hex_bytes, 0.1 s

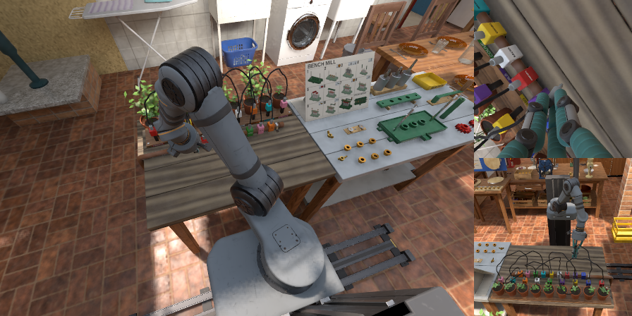R -178 665 538, 3 89 46, 37 42 -83, 10. Base. Head -17 54. Camera 790, 0 81 59, 100 0 0

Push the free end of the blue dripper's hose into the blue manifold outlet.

7007598678C87D6901FF7800800800800800
